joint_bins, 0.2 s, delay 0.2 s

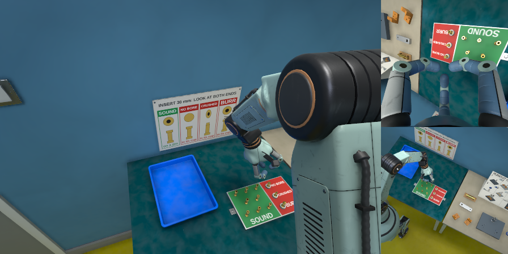R joints 13 22 108 -36 55 -54, 387 -222 175, -22 -48 -85, 34 78 -52, 19, tips 0 -17 132, 16 8 132, -16 9 133. Torso joints 271. Base. Camera 55 184 732, 74 -24 -63, -31 -95 0

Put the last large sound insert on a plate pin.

done
